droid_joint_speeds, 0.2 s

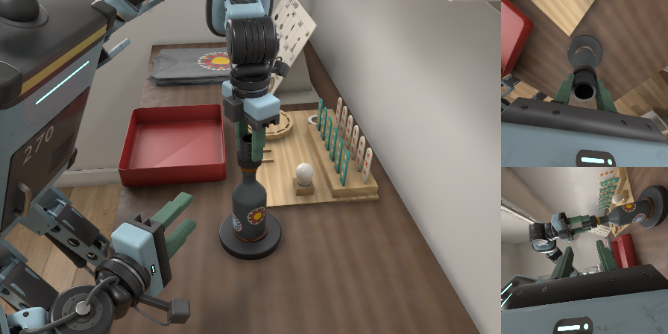R joints 85 78 -76 123 4 30 -22, 440 -177 254, 28 96 -1, 0 -1 -100, 44. L joints 150 11 -119 90 125 -71 112, 496 31 242, -2 0 -100, 73 -69 -1, 39. Torso joints 399. Base. Camera 633 -608 695, -16 78 -61, 98 20 -1

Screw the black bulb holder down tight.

[0.00, 0.00, 0.00, 0.00, 0.00, 0.00, 0.00, 0.60, 0.00, 0.01, -0.01, 0.02, -0.02, 0.03, 0.02, 0.76, 0.000, 0.000, 0.000, 0.00]
